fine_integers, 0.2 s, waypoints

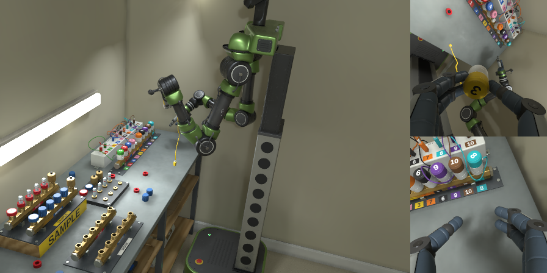R 499 -273 142, 57 0 -82, -14 -98 -10, 50, tips 0 -34 146, 12 33 147, -12 33 147. L 404 196 461, 10 -59 -80, 56 -63 54, 27, tips 0 21 143, 12 -24 146, -12 -24 146. Base. Camera -161 1931 1119, 18 -89 -41, -96 -24 10
49949,-27310,14194,-29343,2550,-9253,4994,0,-3393,14553,1152,3332,14678,-1151,3289,14669,40352,19599,46084,23800,7720,-1205,2746,0,2084,14322,1152,-2375,14594,-1151,-2368,14594,0,0,0

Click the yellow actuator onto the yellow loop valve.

49876,-27331,14147,-29327,2547,-9276,5002,0,-3326,14548,1151,3268,14670,-1152,3321,14723,39993,8804,44080,25071,5734,-1859,1261,0,-1128,12715,1152,887,13199,-1151,900,13198,0,-76,0
